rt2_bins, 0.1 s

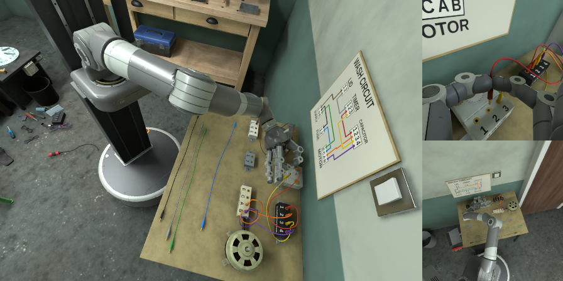R 768 304 109, 93 -24 -27, -23 -97 7, 0, tips 0 -12 158, 30 112 168, 0 7 160, -30 111 167. Base. Camera 706 -200 760, -31 45 -84, 71 70 11

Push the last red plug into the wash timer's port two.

0 128 128 127 128 127 128 255 128 128 128 128 128 128 128 127 127 128 127 129 128 128 128
